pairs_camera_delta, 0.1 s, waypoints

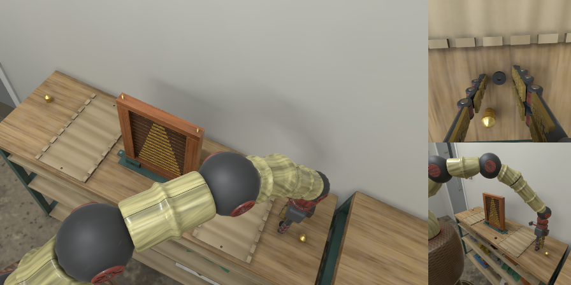R 234 267 1162, -12 55 83, 41 -73 54, 42. Base. Camera 1103, 12 -55 -83

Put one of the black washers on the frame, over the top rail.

position x=+0 y=+0 z=+1 rotation rx=+0.0 ry=+0.1 rz=+0.5 grip=-40 | base forward=+0 left=+0 turn_left=+0.0
